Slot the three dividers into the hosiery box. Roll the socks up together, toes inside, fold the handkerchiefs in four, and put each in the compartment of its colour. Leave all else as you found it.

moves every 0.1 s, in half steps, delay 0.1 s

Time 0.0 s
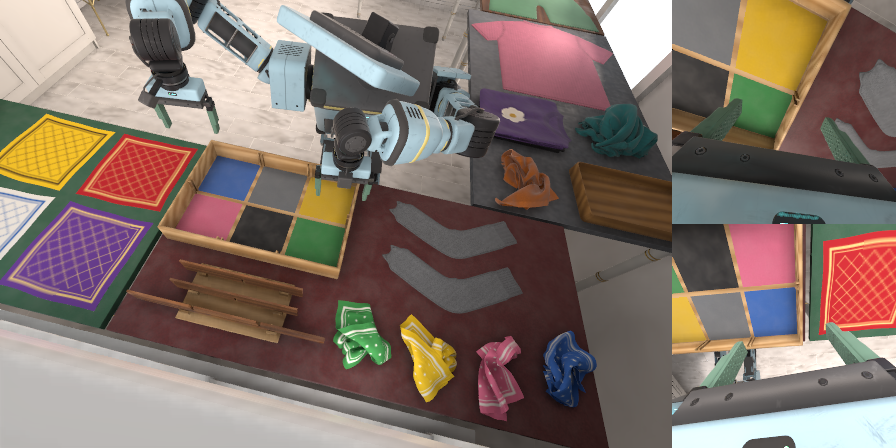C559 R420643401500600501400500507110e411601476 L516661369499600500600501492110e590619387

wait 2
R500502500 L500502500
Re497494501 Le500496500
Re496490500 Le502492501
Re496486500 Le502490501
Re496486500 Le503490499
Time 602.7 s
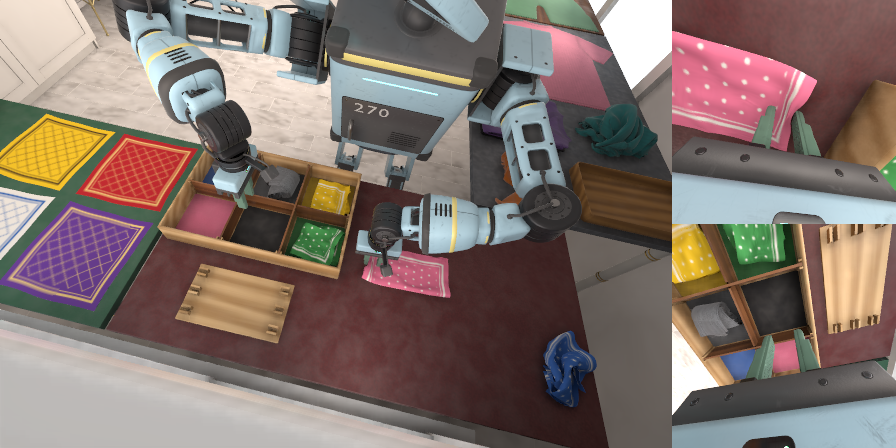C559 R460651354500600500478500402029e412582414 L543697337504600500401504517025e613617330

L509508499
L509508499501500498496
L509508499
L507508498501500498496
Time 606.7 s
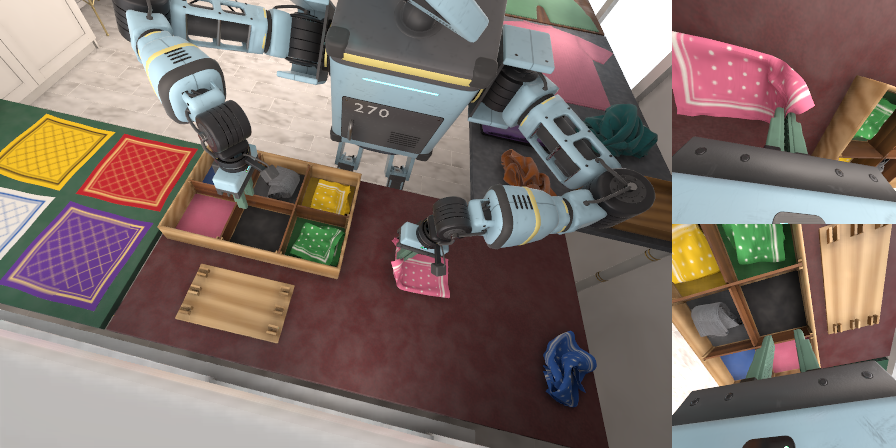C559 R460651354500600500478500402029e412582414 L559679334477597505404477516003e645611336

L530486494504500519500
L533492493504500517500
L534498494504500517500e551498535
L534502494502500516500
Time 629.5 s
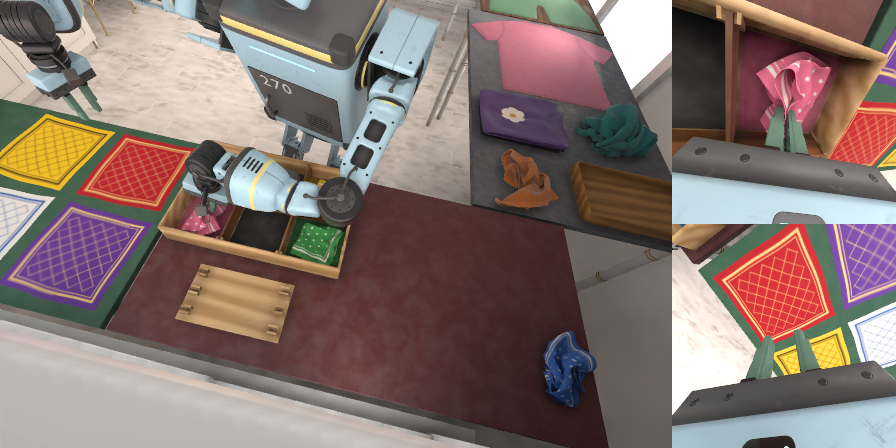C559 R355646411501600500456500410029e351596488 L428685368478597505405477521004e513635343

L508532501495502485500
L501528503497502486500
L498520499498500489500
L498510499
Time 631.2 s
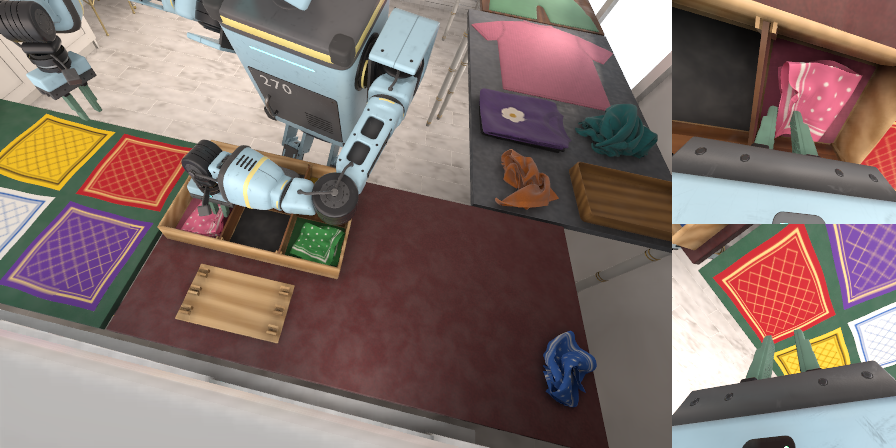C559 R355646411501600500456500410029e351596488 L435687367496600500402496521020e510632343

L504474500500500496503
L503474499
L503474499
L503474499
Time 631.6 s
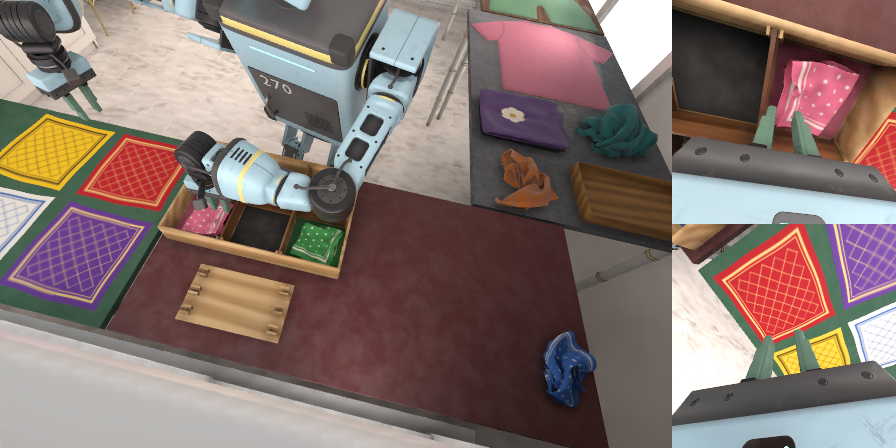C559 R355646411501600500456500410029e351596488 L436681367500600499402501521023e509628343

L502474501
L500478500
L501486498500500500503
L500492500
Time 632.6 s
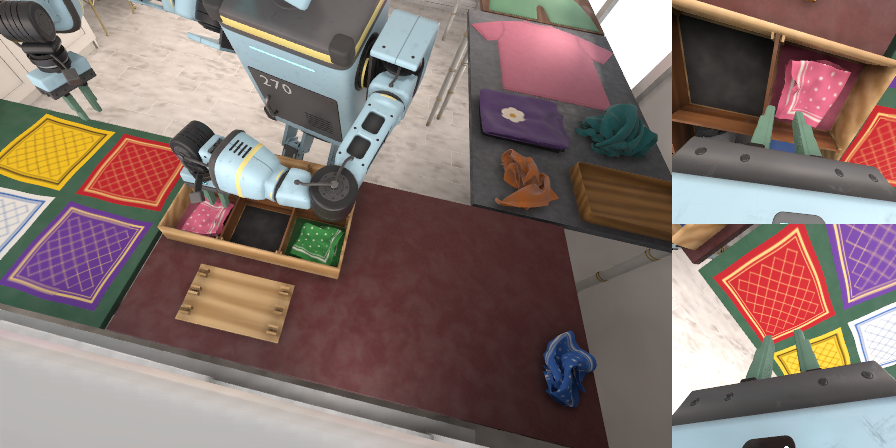C559 R355646411501600500456500410029e351596488 L436674367500600499402501521026e509625342

L481504499502500501511
L471506497
L465508497500500500509
L463508496
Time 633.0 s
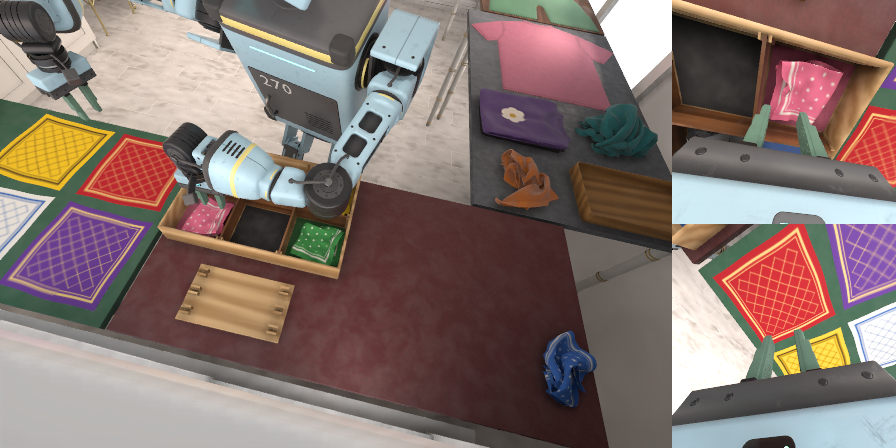C559 R355646411500600500456500410029e351596488 L432675366500600500402500521044e506625343

L462510498
L467518498
L471526497499502502500
L479532498
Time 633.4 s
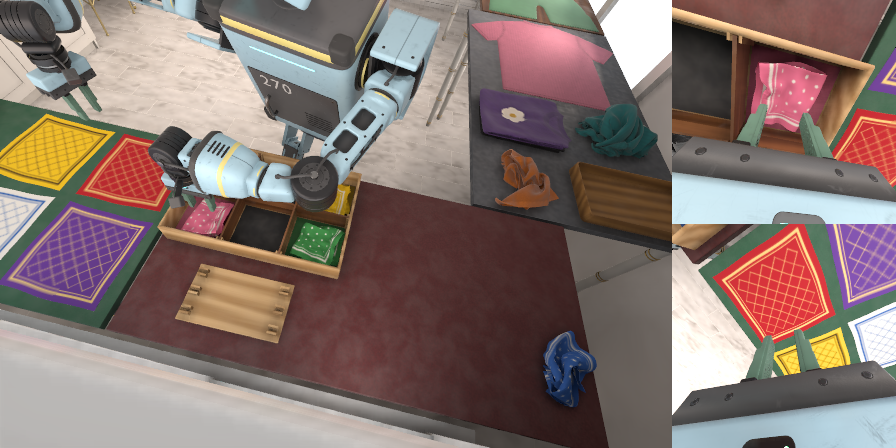C559 R355646411500600500456500410029e351596488 L424679366500600501402500521046e499626347

L485536501499500502503
L494538500
L503538499500500500500
L510538497
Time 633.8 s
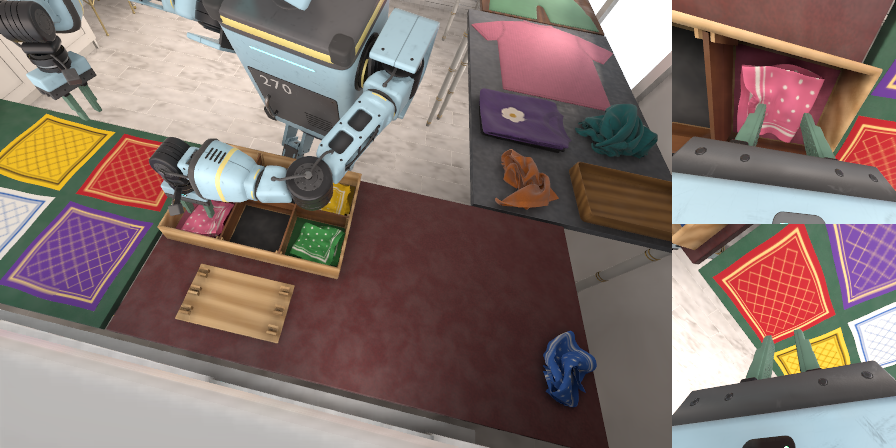C559 R355646411500600500456500410029e351596488 L421687366500600500402499522049e497629350

L514534497
L513528499
L510520497500500500497
L505512498500500500496
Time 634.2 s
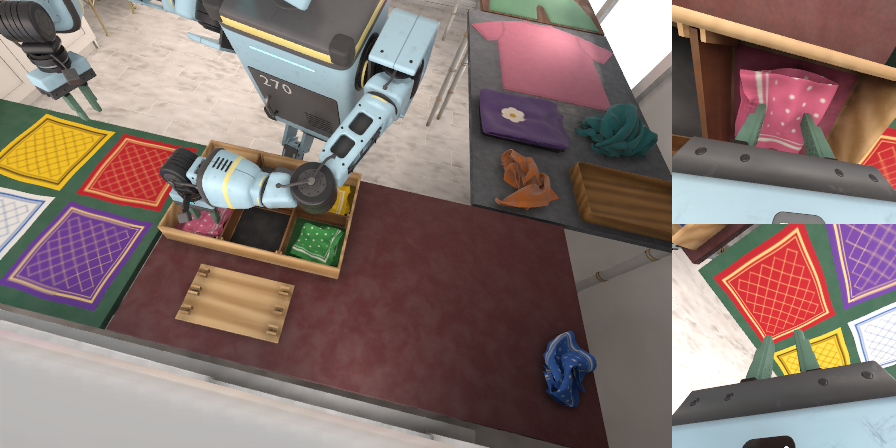C559 R355646411501600500456500410029e351596488 L424693365500600500402500522049e499633350

hold
L500502500500500500503
hold
hold
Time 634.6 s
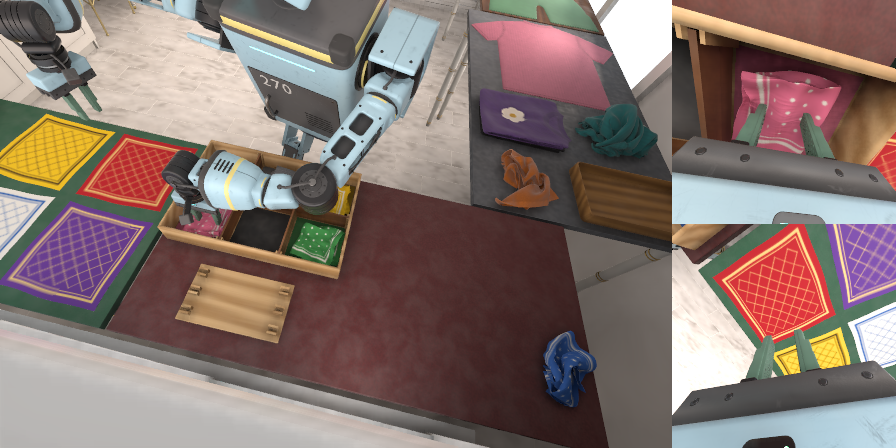C559 R355646411501600500456500410029e351596488 L424694365500600500402500522048e500634350

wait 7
L500502500
hold
hold
hold
L500490500
L502478501
L500462500
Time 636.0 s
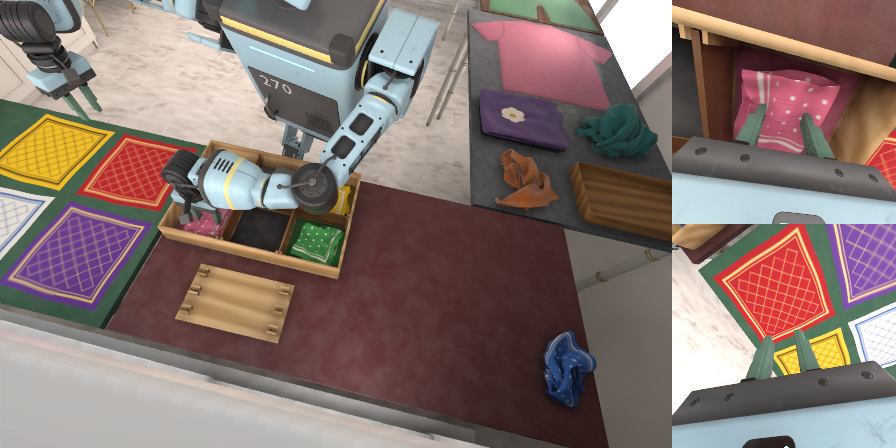C559 R355646411501600500456500410029e351596488 L424692365500600500402500522048e500633350

L500452500
L501446498
L504446500
L509446499
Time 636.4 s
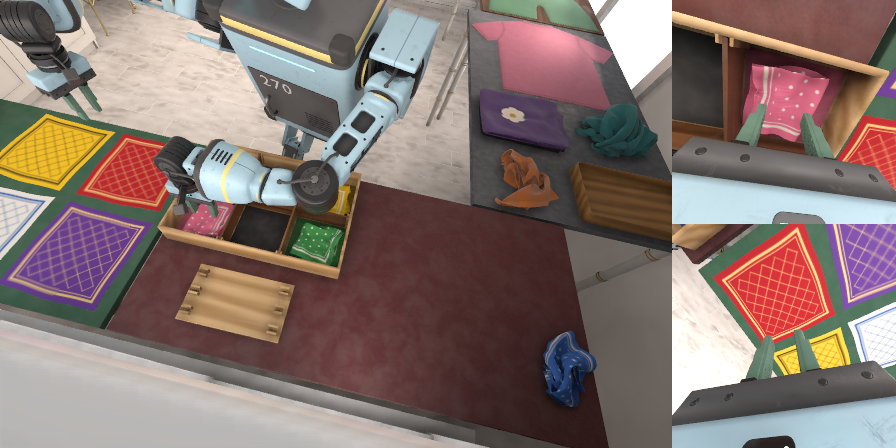C559 R355646411501600500456500410029e351596488 L425682365500600500402500522048e500629348

L513448499
L516450498
L515452499
L511460500
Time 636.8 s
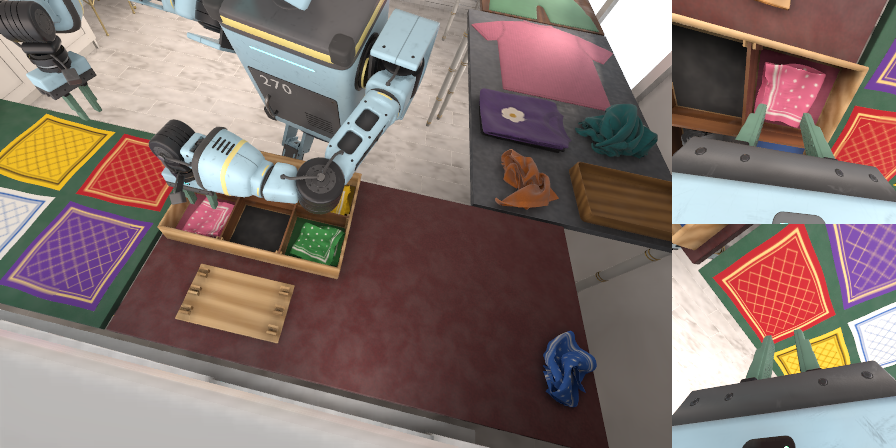C559 R355646411501600500456500410029e351596488 L428671365500600500402500522048e502624345

L509472499
L504486500
hold
hold
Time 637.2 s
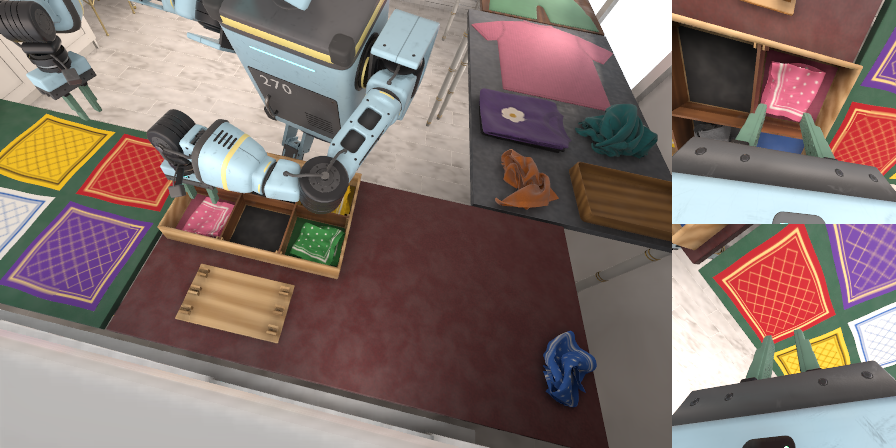C559 R355646411501600500456500410029e351596488 L429666364500600500402500522048e503622344

hold
L500500500 B500501501
B499504502
B499509505
B498515508
B498519510
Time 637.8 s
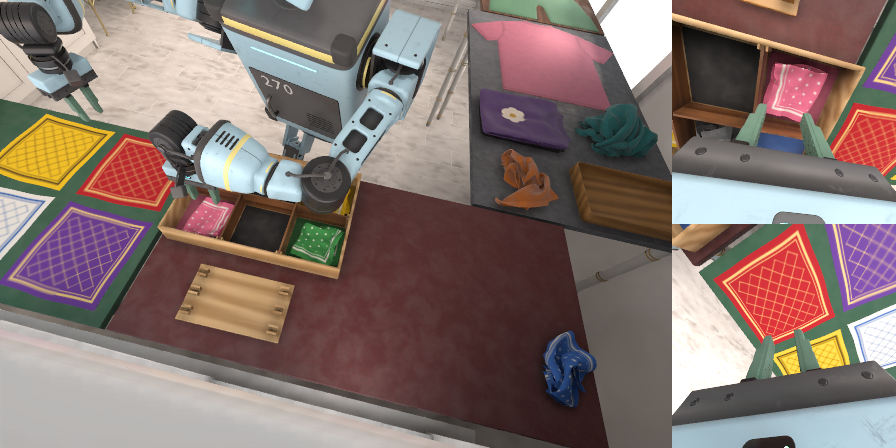C559 R357646409501600499457500410029e354596485 L432666363500600500402500521048e508622343

B497523512
B496527514
B496530516
B496532518
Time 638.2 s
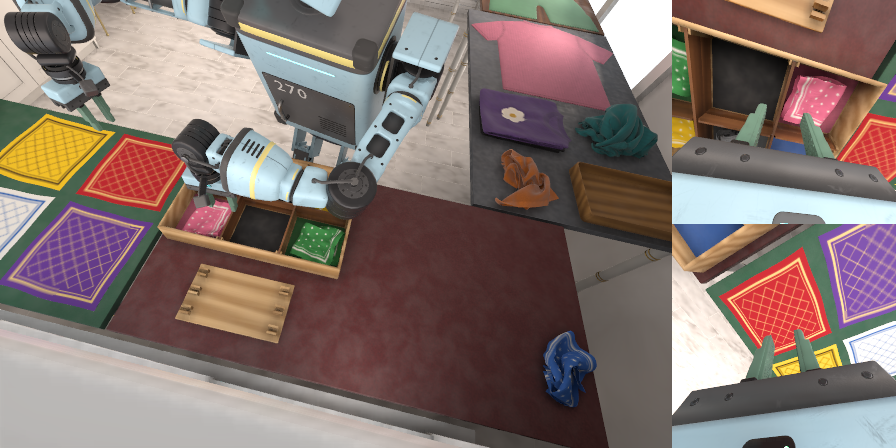C559 R368646401501600500460500408029e361596479 L444666358500600500402500518048e519622341

B496534519
B495536519
B495537519
B495536520
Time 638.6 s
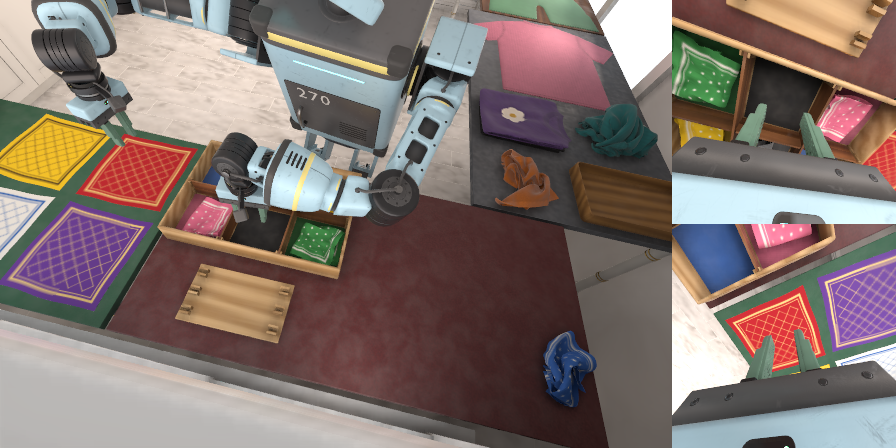C559 R388646388501600500466500406029e378596463 L467666350500600500401500511048e545622337

B495536520
B495535519
B495533518
B496530516
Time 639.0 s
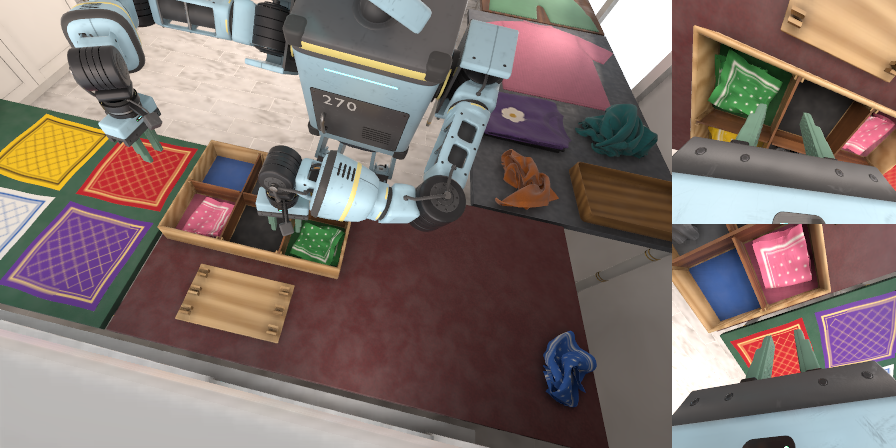C559 R405646378501600500471500404029e389596454 L486666344500600500400500506048e562622336

B497527514
B497524513
B497520511
B498515509
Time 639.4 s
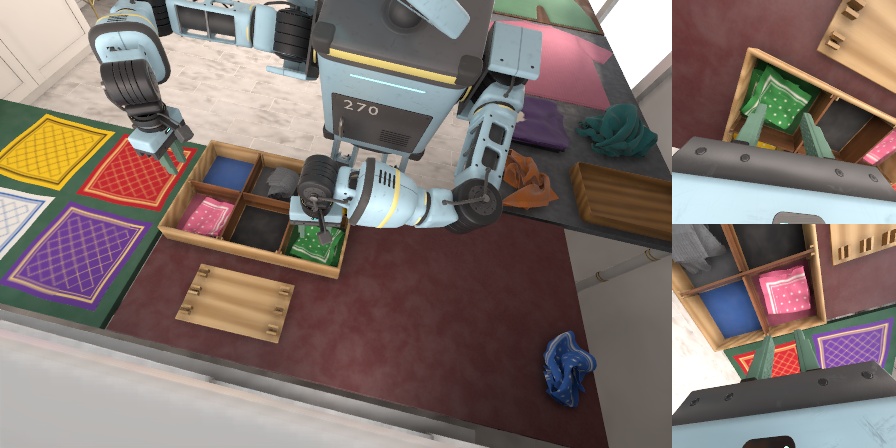C559 R420646370500600500476500403029e400596446 L502666340500600500400500502048e579622335

B499510506
B499506503
hold
hold
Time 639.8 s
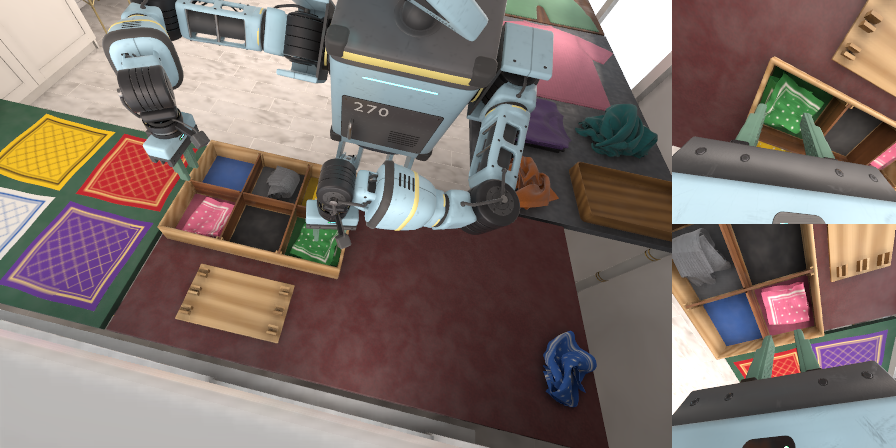C559 R426646367500600500478500403029e405596442 L509666339500600500400500500048e586622335

hold
hold
hold
hold
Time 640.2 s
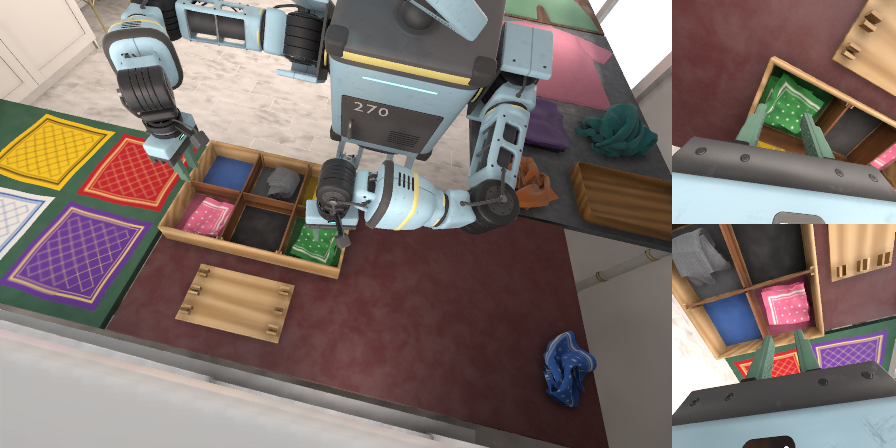C559 R426646368501600500478500403029e405596442 L509666339500600500400500500048e586622335

hold
hold
L520498493500496500500
L542496486500490500500
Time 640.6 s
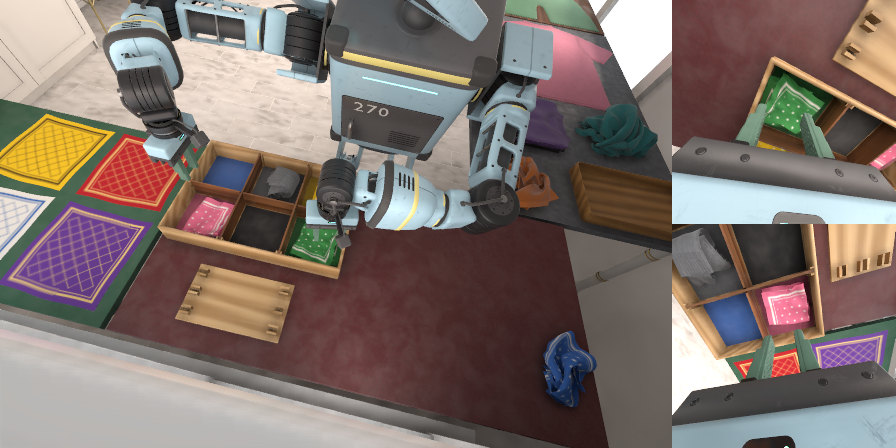C559 R426646368501600500478500403029e405596442 L510666339500600500400500499048e586622335

L567496476500484500500
L582494470500482500497
L590494466500480500500
L591494469501478498500
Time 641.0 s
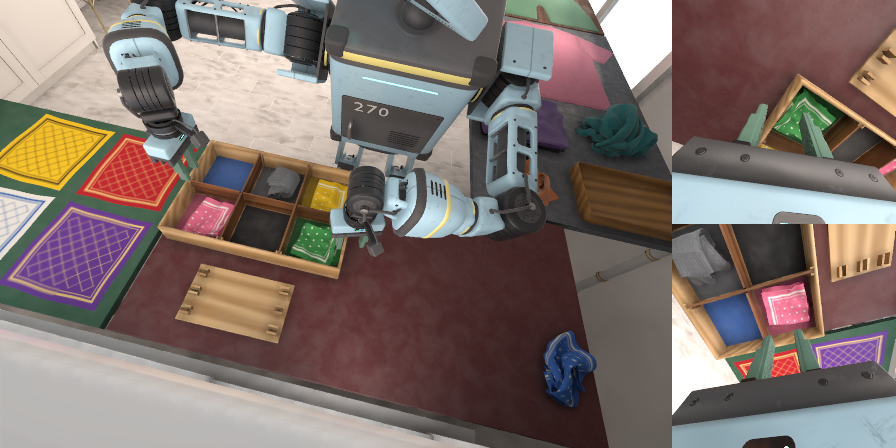C559 R426646367501600500478500403029e405596442 L525665333499600500401499487045e599623332

L591494469501478498500
L592492467500480500500
L592492467500480500500
L591494469501478498500e584490511
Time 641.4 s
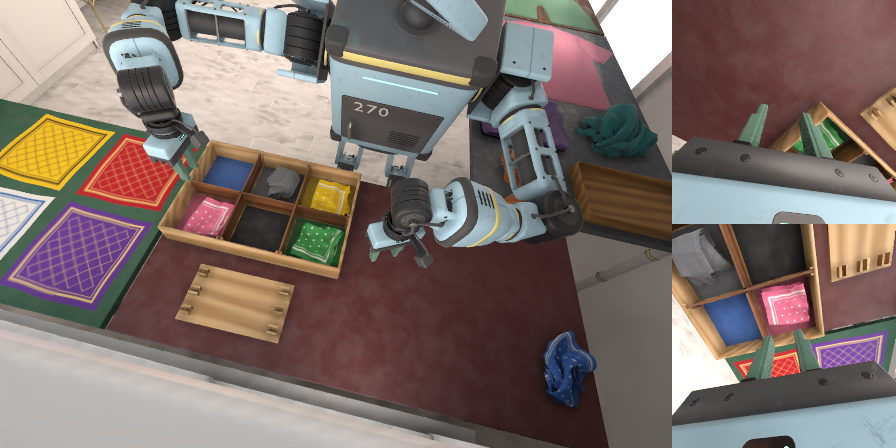C559 R426646367501600500478500403029e405596442 L545663326499600499404499472045e618623332

L589494468501478498500e582486514
L590494466501480498497
L592494467500480500500
L591494469500480500500
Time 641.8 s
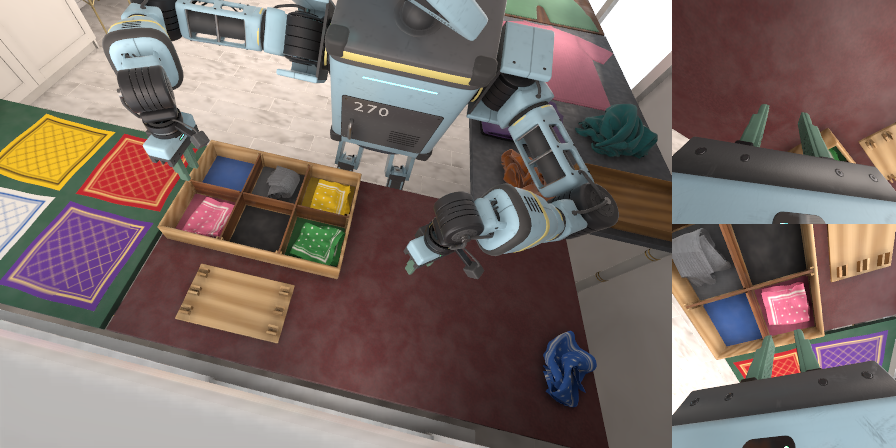C559 R426646367501600500478500403029e405596442 L565662319500600500410500457042e637621335

L590496466501480498500
L591498464501478498500
L588498461500478500500
L590500460500480500500
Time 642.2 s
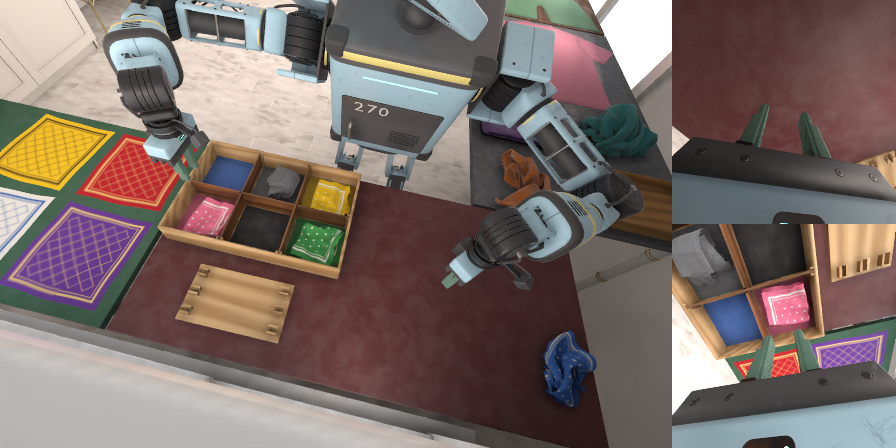C559 R426646367501600500478500403029e405596442 L585661312500600500418500443042e652619342

L588502461500480500500
L588504461501480498500
L588504461499480497500e539484528
L588502461498480499500
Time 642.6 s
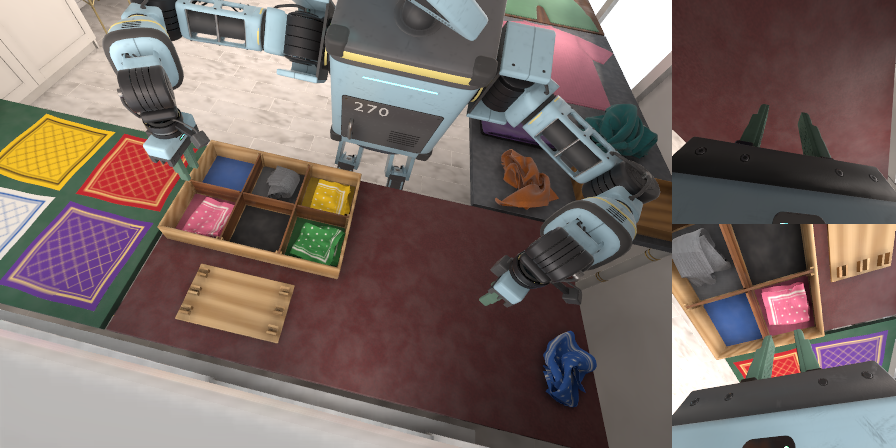C559 R426646368501600500478500403029e405596442 L604661303500600500428500431042e663618349

L588502461500480500500
L590504460500480500500
L589504459498480499500
L588502461499480497500
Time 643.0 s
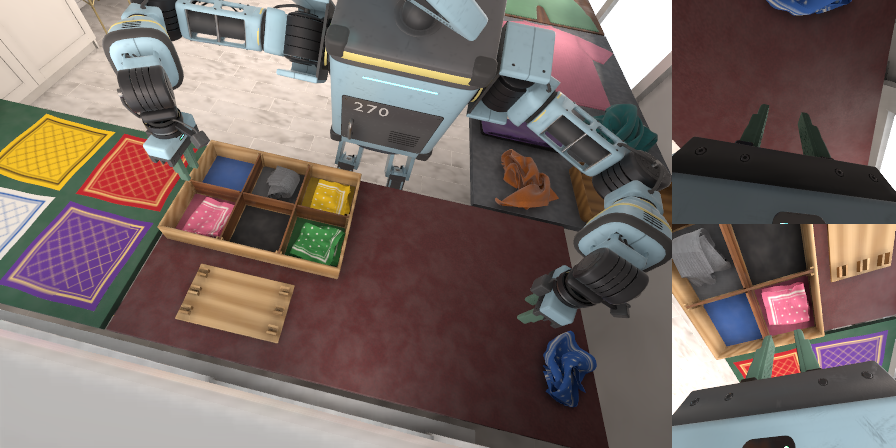C559 R426646367501600500478500403029e405596442 L623662294500600500439500421042e670615354

L588502461501480498500
L585502462500482500500
L588502461498482499500
L585504462498480499500
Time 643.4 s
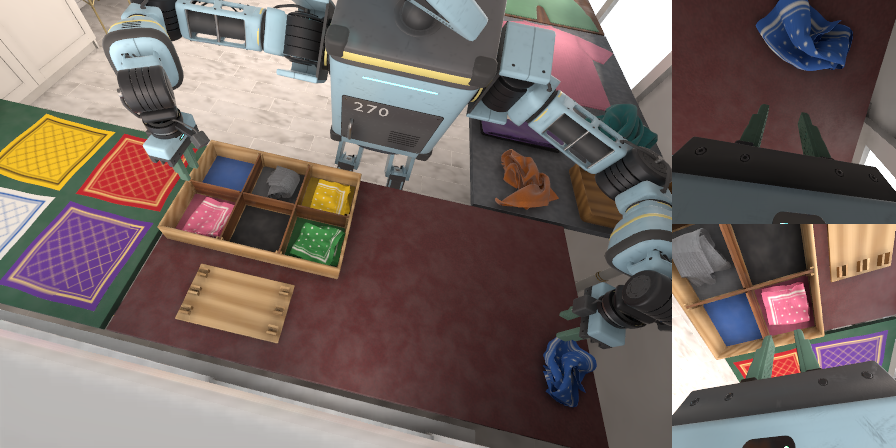C559 R426646367501600500478500403029e405596442 L642662286500600500452500413042e672614356

L570502469498484499500e496492494
L549502478501488498500e494490493
L523500490
L506500496
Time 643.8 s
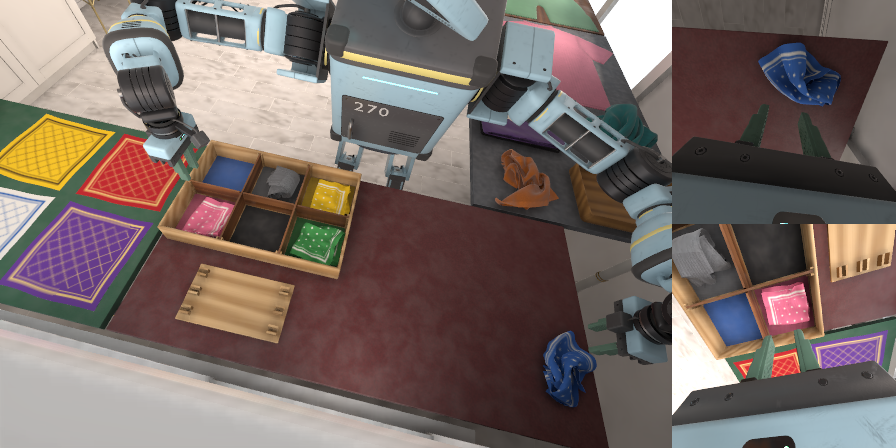C559 R426646368501600500478500403029e405596442 L656663280500600500462500408042e671613355

L500498500498500499500
L500500500
hold
L500502500
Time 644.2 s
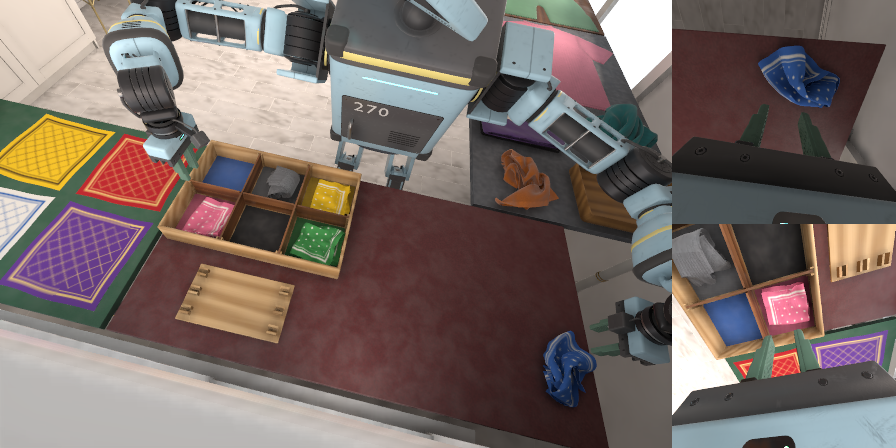C559 R426646368501600500478500403029e405596442 L656663279500600500462500408042e671613355

L502502501500492500500
L504504501500484500500
L506508502500476500500
L507510503500468500500
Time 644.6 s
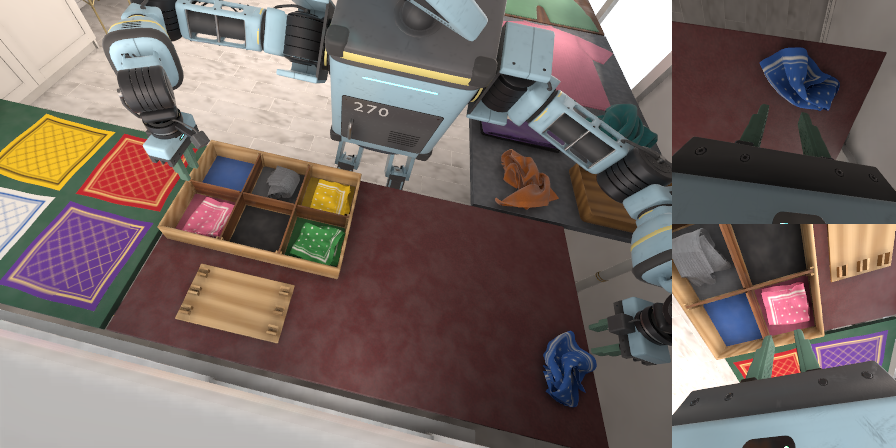C559 R426646367501600500478500403029e405596442 L657663280500600500469500405042e671613355

L509508504500464500500
L509508504500464500500
L509510504500464500500
L509512504500464500500
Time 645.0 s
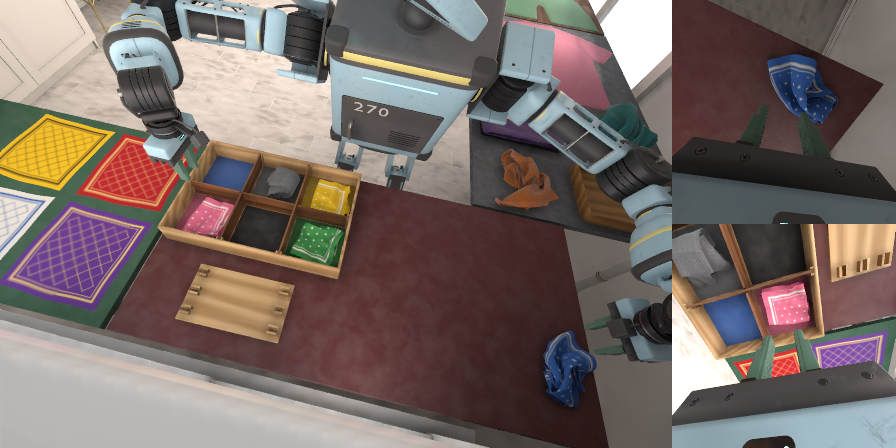C559 R426646367501600500478500403029e405596442 L658665280500600500496500400042e672614356

L509510504500464500500
L509510504500464500497
L509510504500466500500
L509510504498466499500
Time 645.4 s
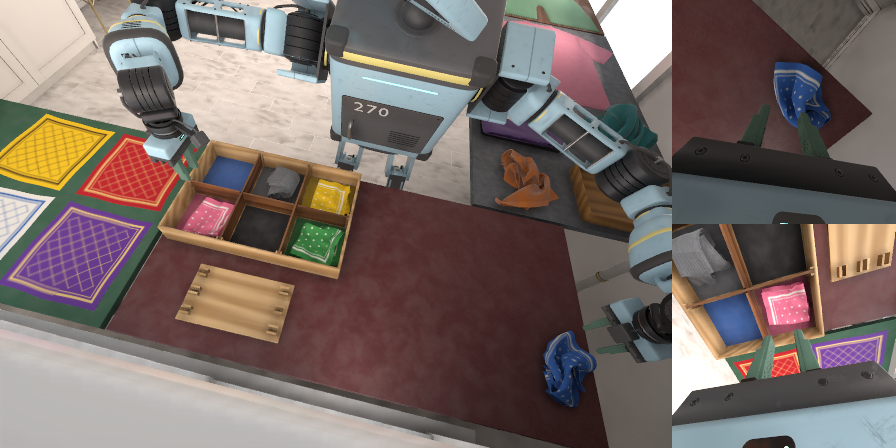C559 R426646367501600500478500403029e405596442 L661668281500600500526500404039e672615357

L509508504498464499500
L509510504500464500500
L509510504500464500500
L507510503500466500500
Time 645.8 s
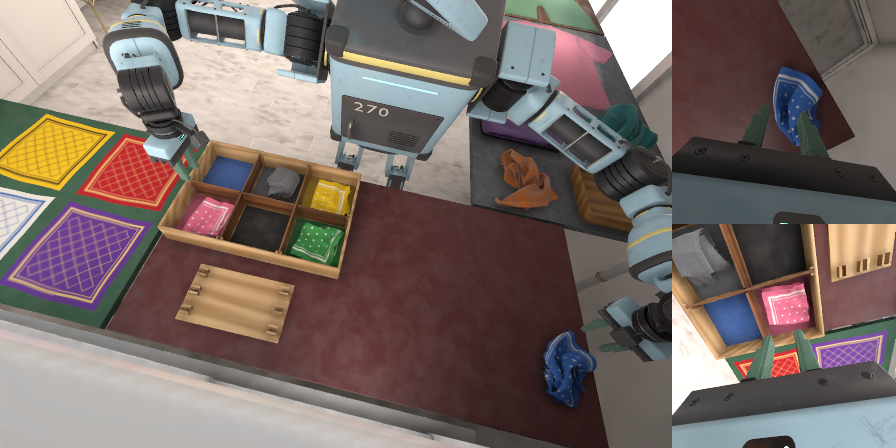C559 R426646368501600500478500403029e405596442 L663670282500600500549500413039e673616358

L507510503500466500500
L509510504500464500500e503496503
L509510504500464500500
L509512504499466502500
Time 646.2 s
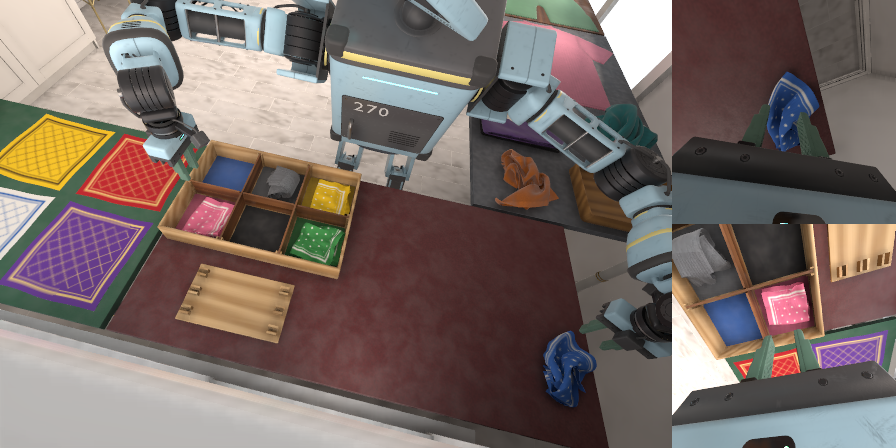C559 R426646367501600500478500403029e405596442 L664672282500600500570500429039e674616359

L509514504499466502500
L511512504500464500497
L509512504500464500500
L509514504500464500500
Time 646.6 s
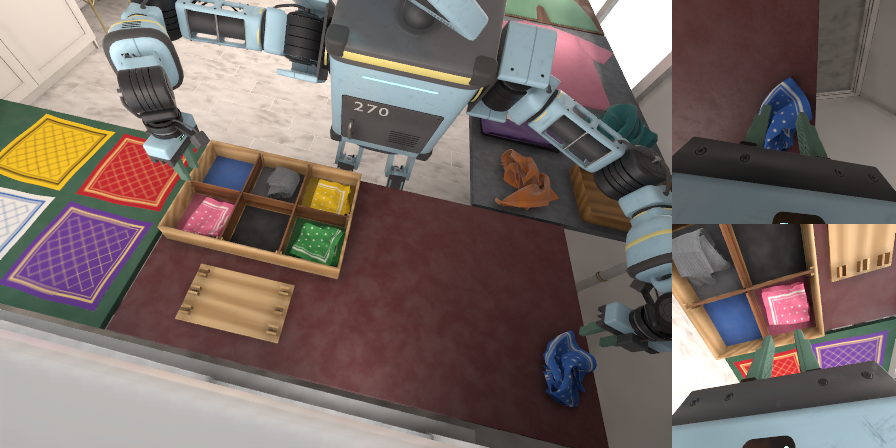C559 R426646367501600500478500403029e405595442 L666675283500600500587500451036e674617360

L509514504500466500500
L509514504499466502500
L507512503499464502500
L509512505500464500500
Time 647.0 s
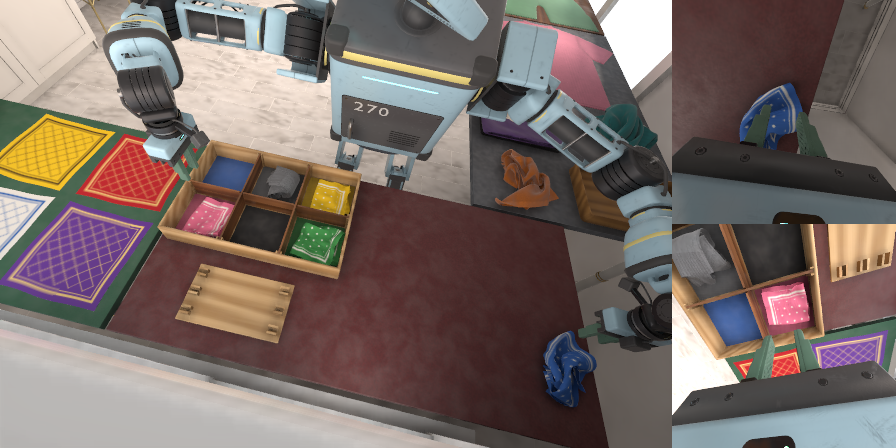C559 R426646367501600500478500403029e405595442 L668678284499600500597501476036e675618361

L509514504500466500500
L509514504500466500500
L507514503500464500500
L509512504500464500500
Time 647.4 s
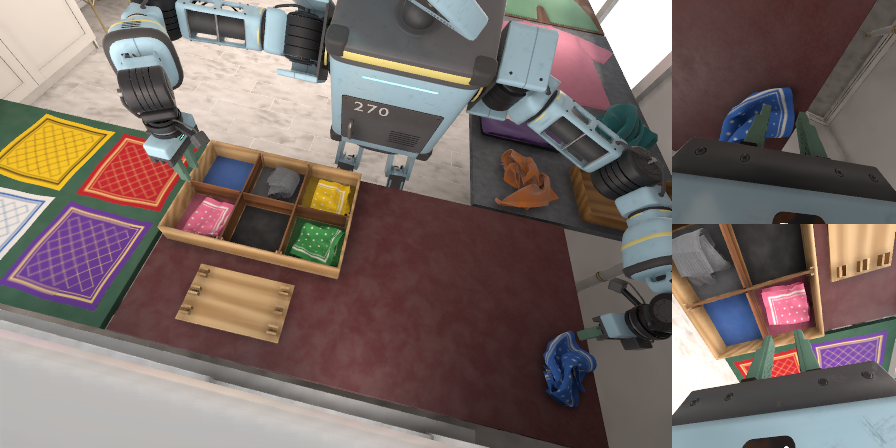C559 R426646367501600500478500403029e405595442 L670681285499600500600501502036e675619361

L509512504499464502500
L509512504499466502500e505496504
L507512503500472500500
L506506502500480500500
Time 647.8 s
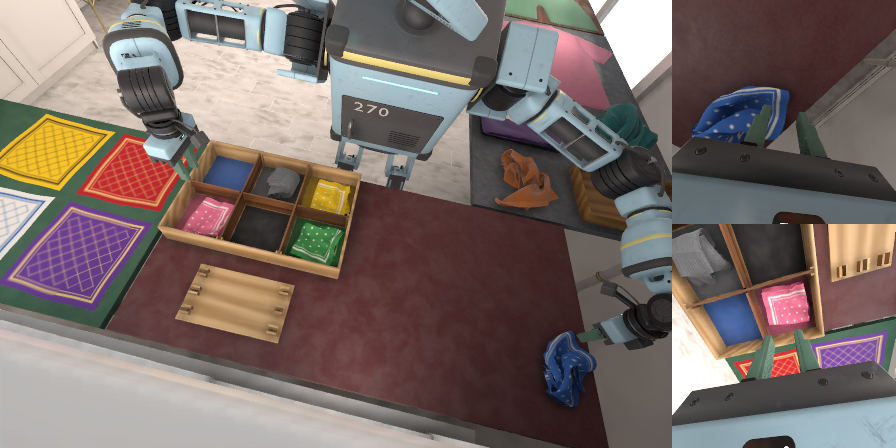C559 R426646367501600500478500403029e405596442 L672684286498600500596502529036e676619362

hold
L502502501
L500502500500500500500
hold
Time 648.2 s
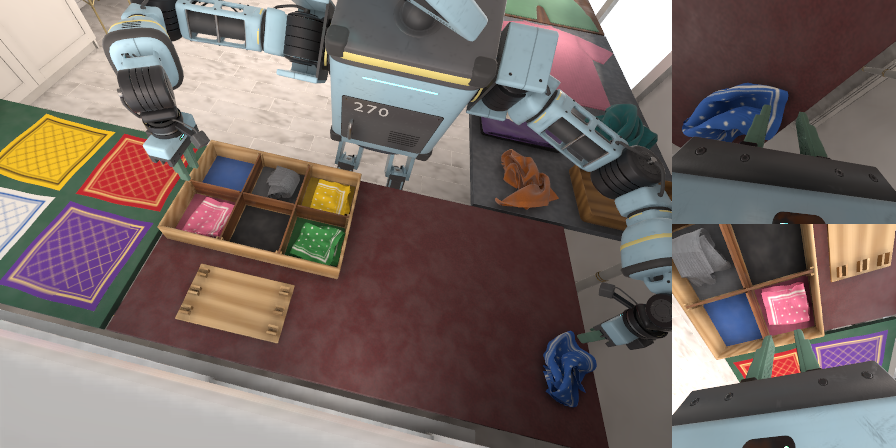C559 R426646367501600500478500403029e405596442 L673684286498600500594502535036e676619362

hold
L497506501
L497516501
L498526499
L500530500499500497500
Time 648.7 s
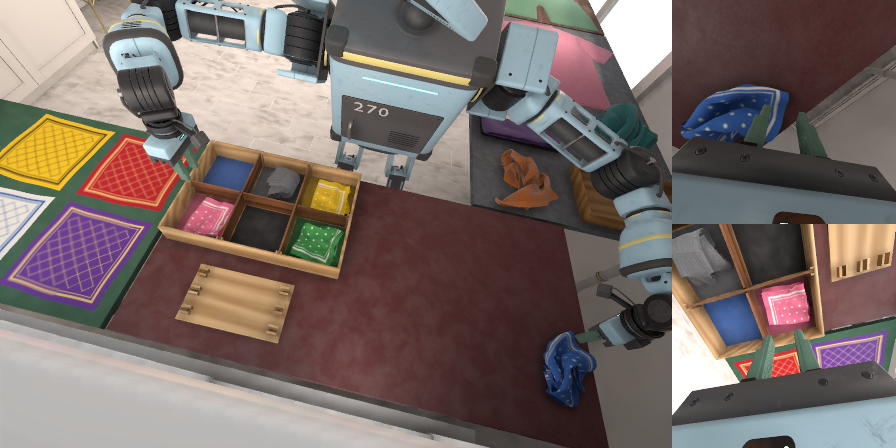C559 R426646368501600500478500403029e405596442 L672686286498600500594502535036e676620362

L500534500
L498532499
L498526499
L498518499
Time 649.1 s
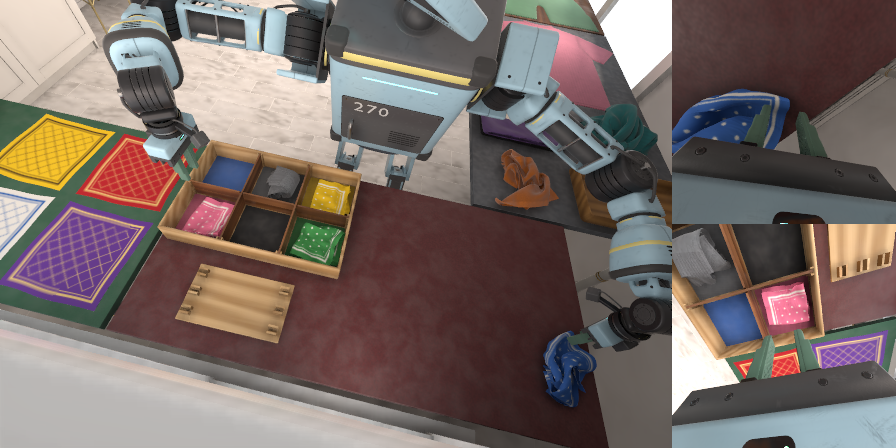C559 R426646368501600500478500403029e405596442 L672693286499600499594501535036e675623362

L500510500
hold
hold
hold
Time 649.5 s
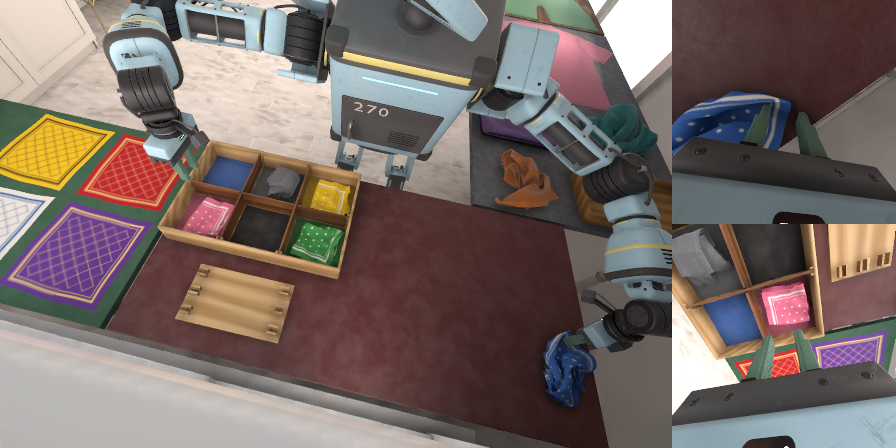C559 R426646367501600500478500403029e405596442 L672696286499600499594501535036e674624361

hold
L500504500
L500506500
L498508499
L498508499
L500508500
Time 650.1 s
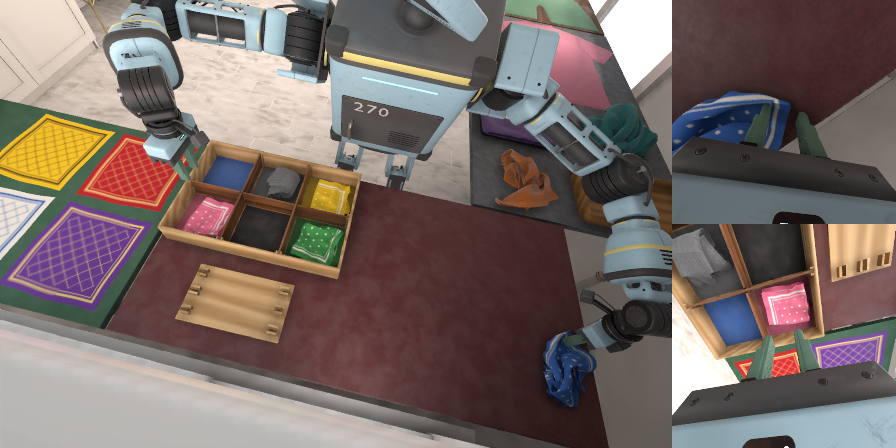C559 R426646367501600500478500403029e405596442 L672697285499600499594501535036e674624361

L499510502
hold
L500508500
hold
hold
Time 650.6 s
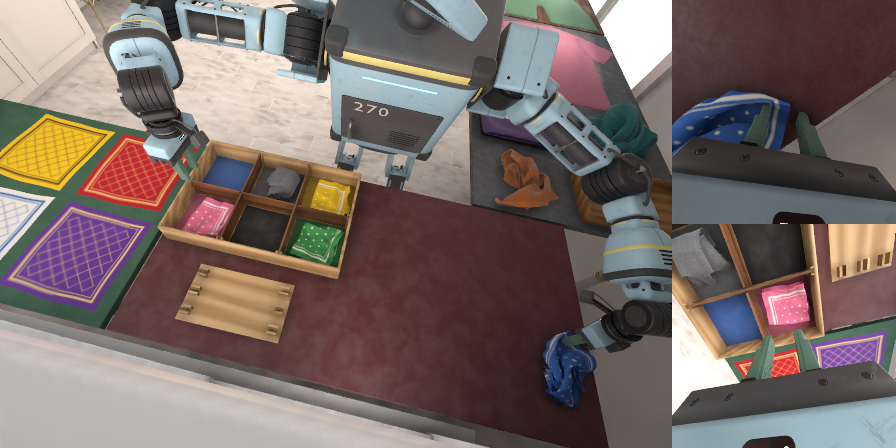C559 R426646368501600500478500403029e405596442 L672697285498600499594502535036e674624361

L499508502501500498500
hold
hold
L498508499503500499496
hold
